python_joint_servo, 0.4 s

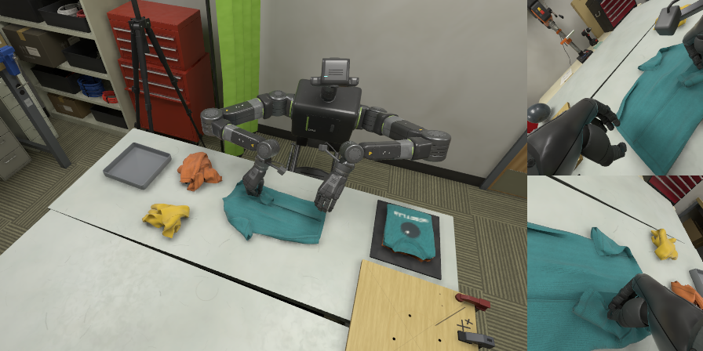R joints 109 49 -87 119 70 -101 105, 503 -205 29, -18 14 -97, 77 -60 -23, 0, tips 13 39 126, 18 54 126, 3 53 126, -13 47 122, -28 49 110. L joints 131 37 -99 110 79 -64 54, 553 63 121, 0 0 -100, -91 42 0, 30, tips 15 -24 124, 21 -69 125, 4 -69 125, -13 -70 122, -28 -72 109. Torso joints 102. Base. Camera 1304 6 1026, -66 -16 -73, -25 97 2
right.servo_j([1.903, 0.856, -1.510, 2.080, 1.222, -1.756, 1.837])
right.gripper.move(0.000)
right.move_thumb(0.013, 0.039, 0.126)
right.move_index(0.018, 0.054, 0.126)
right.move_middle(0.003, 0.053, 0.126)
right.move_ring(-0.013, 0.047, 0.122)
right.move_little(-0.028, 0.049, 0.110)
left.servo_j([2.279, 0.638, -1.734, 1.928, 1.384, -1.121, 0.951])
left.gripper.move(0.030)
left.move_thumb(0.015, -0.024, 0.124)
left.move_index(0.021, -0.069, 0.125)
left.move_middle(0.004, -0.069, 0.125)
left.move_ring(-0.013, -0.070, 0.122)
left.move_little(-0.028, -0.072, 0.109)
torso.move(0.102)
base.move(0.000, 0.000, 0.000)

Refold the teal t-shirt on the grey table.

right.servo_j([1.914, 0.865, -1.497, 2.059, 1.245, -1.772, 1.847])
right.move_thumb(0.019, 0.076, 0.108)
right.move_index(0.019, 0.032, 0.117)
right.move_middle(0.004, 0.042, 0.120)
left.move_thumb(0.015, -0.024, 0.125)
left.move_index(0.021, -0.069, 0.126)
left.move_little(-0.027, -0.072, 0.109)
